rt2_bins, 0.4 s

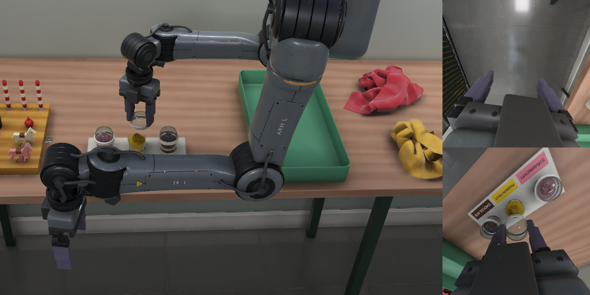R 389 -148 119, 0 0 -100, 96 -26 0, 47. L 438 336 160, 0 0 -100, 0 -100 0, 94. Base. Camera 135 1137 1132, 2 -76 -64, -99 -8 7

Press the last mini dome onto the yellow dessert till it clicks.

0 132 141 118 127 128 127 129 128 128 128 128 128 128 0 128 128 128
